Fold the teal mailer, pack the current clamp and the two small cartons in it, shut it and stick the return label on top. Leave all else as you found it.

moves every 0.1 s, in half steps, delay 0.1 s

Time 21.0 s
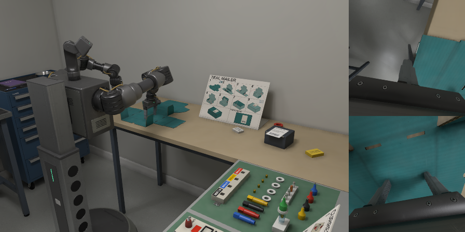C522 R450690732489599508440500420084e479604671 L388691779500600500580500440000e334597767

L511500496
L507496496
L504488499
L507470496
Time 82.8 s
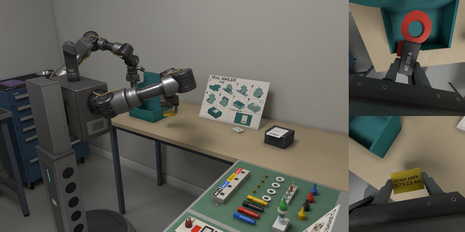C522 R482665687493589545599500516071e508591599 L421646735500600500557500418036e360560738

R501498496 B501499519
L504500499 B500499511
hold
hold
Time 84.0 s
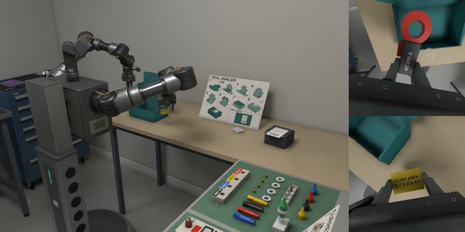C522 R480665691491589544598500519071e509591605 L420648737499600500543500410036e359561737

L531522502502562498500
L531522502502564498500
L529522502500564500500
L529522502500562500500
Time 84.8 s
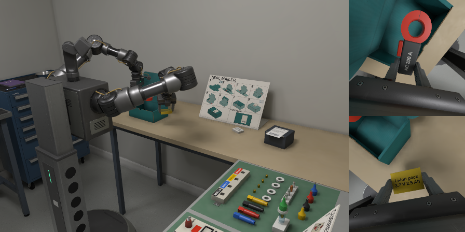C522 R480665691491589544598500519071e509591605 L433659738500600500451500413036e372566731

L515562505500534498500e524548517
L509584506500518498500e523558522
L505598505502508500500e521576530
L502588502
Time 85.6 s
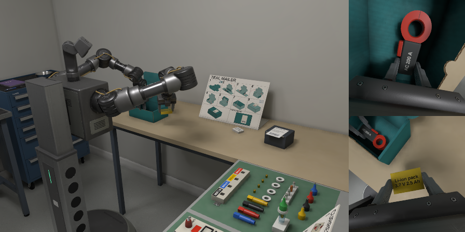C522 R480665691491589544598500519071e509591605 L436689739500600501436500423036e380588738

hold
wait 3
L500500500500500500512
L500494500
L500470500
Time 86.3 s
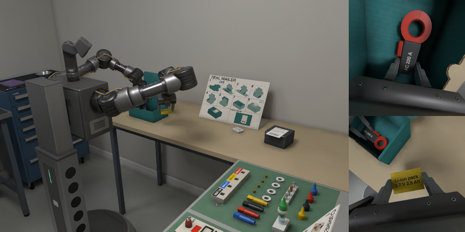C522 R480665691491589544598500519071e509591605 L436689739500600500437500423045e380589738

L500442500
L497418496
L491408494
L482408504498500498500
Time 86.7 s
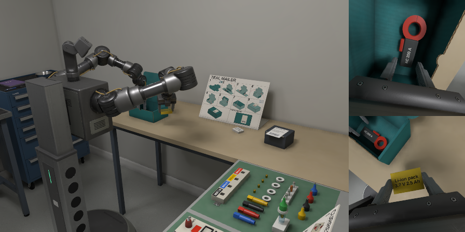C522 R480665691491589544598500519071e509591605 L436675739500600501437501423048e376578736

L475408517
L462422545498502498500
R496498509500504500500 L452436565499502496500
R481492547500524500500 L449446580499502496500
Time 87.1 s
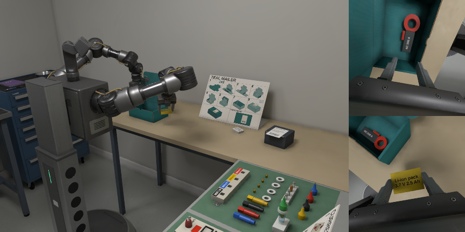C522 R480665691491589545598500519071e509591605 L429657745502600499436501423048e364567738

R463486589500546500500 L451450590497502496500e448488525
R454482612500554498500 L454454595495500497500e461504527
R453482616500558498500 L461456596493500495500e474508522
R456482613500558498500 L481456588488500490500
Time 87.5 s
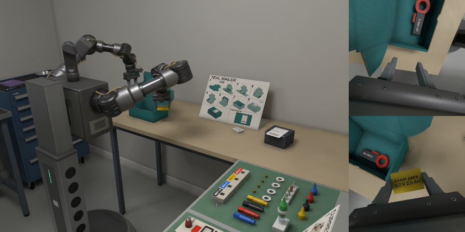C522 R472662710506589544599500486071e497584634 L419646765506600497435501424048e355566744

R459484607502558500500 L508456576483498485500
R463500599502556500500 L537464560478496482500
R471524588502550498500 L558474541478498482500
R486560562502534498500 L543488520487498488500
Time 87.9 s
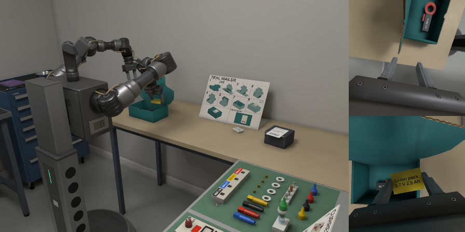C522 R463662733524589538585500447071e476584661 L422637780517597482437497423048e365573742

R497588533502518500500 L517496505
R500596510e492560528
R500588502
R502568500
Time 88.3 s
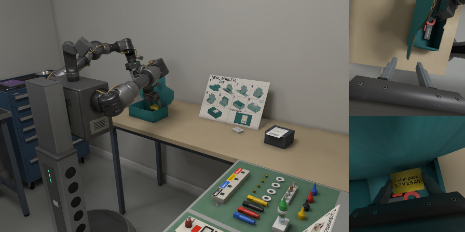C522 R462682740529589535577500437071e472596668 L426636781521596479437497422048e366575742

R502544500
R502520498
R500506498
hold
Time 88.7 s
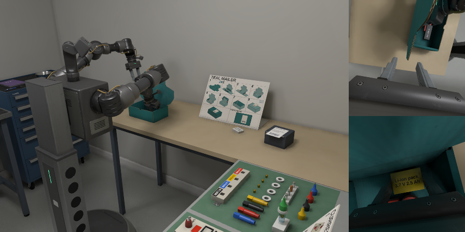C522 R462688740529589535577500437071e473601669 L426636782521596479437497422048e366575742

hold
L500500500
hold
R500500500500500500512
hold
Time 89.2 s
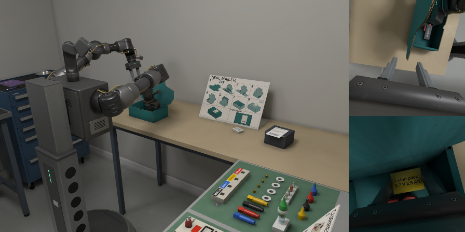C522 R462688740529589535577500437080e472601669 L426636782521596479437497422048e366575742

hold
hold
R500482498
R497450496
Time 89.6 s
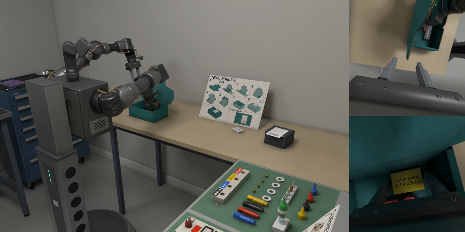C522 R462687740529589535577500437083e473600669 L426636782521596479437497422048e366575742

R492422491
R486406480
R495406468500502500500e502428471
R518414458498506500500e506416458
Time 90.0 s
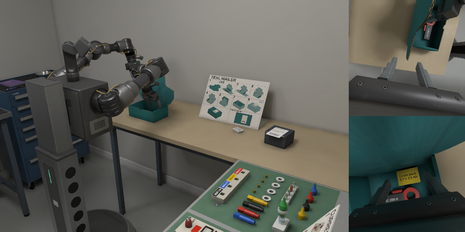C522 R461668736529589536577500436083e473586664 L426636782521596479437497422048e366575742

R546432446498508500500e523430444
R575456438500510500500e547460433
R594478433500512500500e561484428
R603492436498510500500e563498428
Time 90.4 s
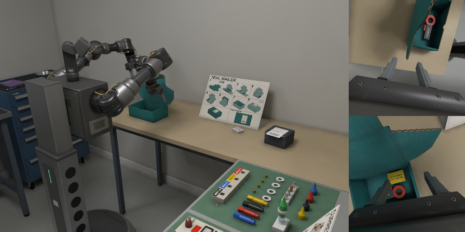C522 R475658723532589533572500431083e482576650 L426636781521596479437497422048e366575742

R606502441498508500500e561506428
R605508444500510500500e555510429
R605510444500510500500
R607512443500508500500
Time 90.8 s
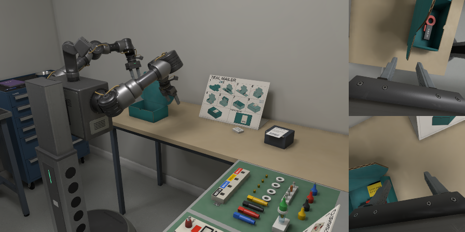C522 R498659710533589531567500426083e494579635 L426636782521596479437497422048e366575742

R609514443500508500500
R607514443500510500500
R605512444500510498500
R605510446500508498500
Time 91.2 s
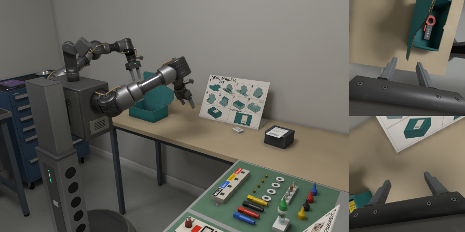C522 R522662698535589528562500422083e503584620 L426636781521596479437497422048e366575742

R605510446500508500500
R607510443500508500500
R607510443500510500500
R605512446500510500500
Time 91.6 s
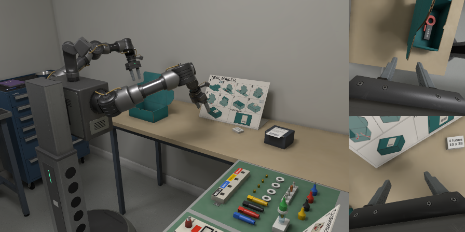C522 R546664686537589526557500418083e508589610 L426636781521596479437497422048e366575742

R603514446500508498500
R606514448502508498500
R605514446502508498500e507520496
R607512445500508498500
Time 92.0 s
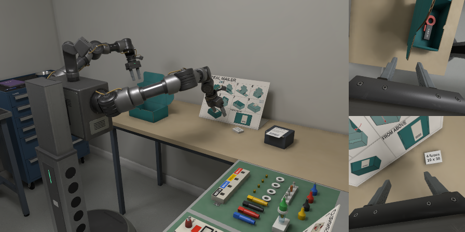C522 R569668674538589524552500415083e509594607 L426636781521596479437497422048e366575742

R602510448500508500500
R592508452500508500500
R565506468500506498500e499534535
R530502486
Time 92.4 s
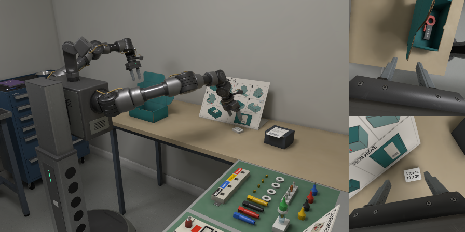C522 R588670664539589522548500412083e510601614 L426636782521596479437497422048e366575742

hold
hold
R498498502
R500500502
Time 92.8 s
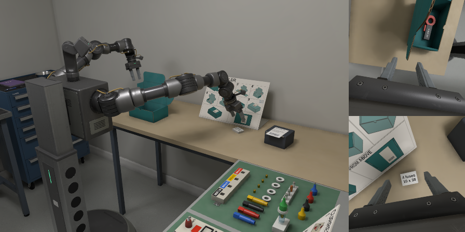C522 R589669663540589521547500412083e510602614 L426636781521596479437497422048e366575742

hold
R500520500500500500493
R500556498
R500576498
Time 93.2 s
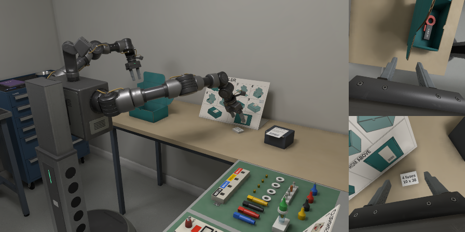C522 R589675663540589521548500412079e510605614 L426636781521596479437497422048e366575742

R502570498
R502554500502498500500
R500536500
R498520500
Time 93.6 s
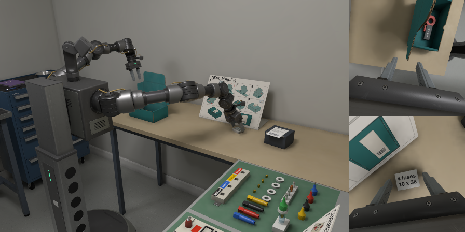C522 R589688663540589522548500412076e511612614 L426636781521596479437497422048e366575742

R498508500
hold
hold
R500500500500500500492
hold
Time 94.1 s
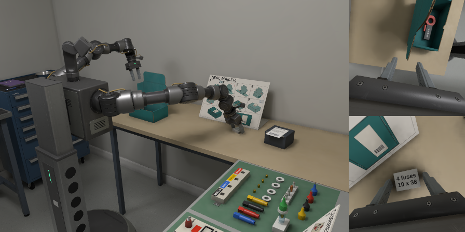C522 R589689663540589522548500412076e511613614 L426636782521596479437497422048e366575742

hold
R500498500500500500492
hold
R498498500500500500492
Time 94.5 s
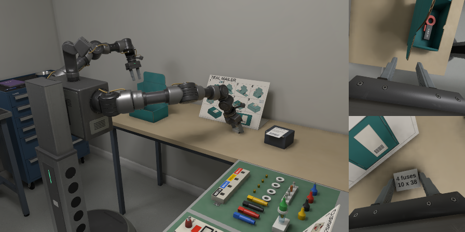C522 R589689663540589522548500412060e511613614 L426636782521596479437497422048e366575742

hold
R500500500
hold
R500500500500500500492
hold
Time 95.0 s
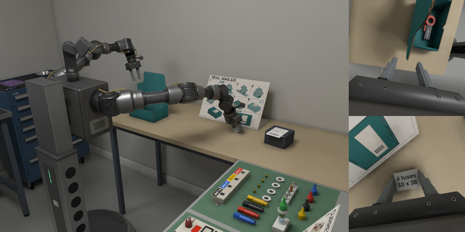C522 R589689663540589522548500412057e511613614 L426636781521596479437497422048e366575742

hold
R497462507498500500490
R491426514
R469410517493502504500
R444416518485504505500
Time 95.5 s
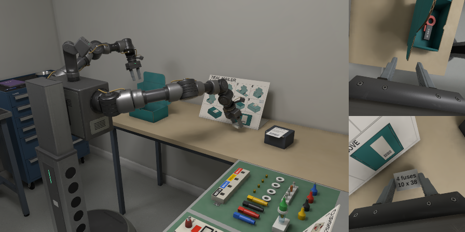C522 R586677666539590520548499412057e510605615 L426636781521596479437497422048e366575742

R423426524479506508500
R410440531479508508500
R401448535479508508500
R397456538481504508500e470448545
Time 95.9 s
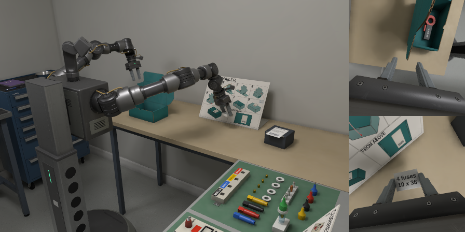C522 R568663672535594505544488411057e506593622 L426636782521596479437497422048e366575742

R393464545485502507500e466446544
R393470547489502504500e465450540
R394476549493500504500e463450538
R394482550495496503500e463454536
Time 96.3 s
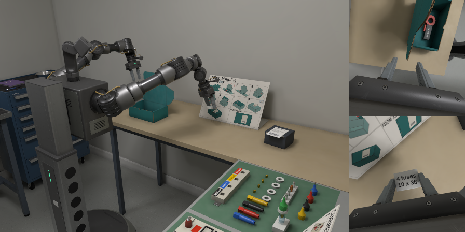C522 R545656682532595497543482412057e498581630 L426636782521596479437497422048e366575742

R394488552496494503500e462458534
R393490557500492502500e464466534
R394492561504490499500e468476531
R398492562506490499500e464472532
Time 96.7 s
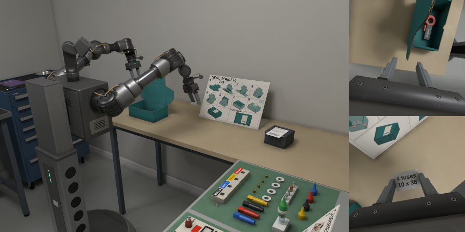C522 R522653694533595498548482414057e490574637 L426636782521596479437497422048e366575742

R398492562510488498500e460470533
R398492562509486496500
R401490563511486496500
R402490567512484498500
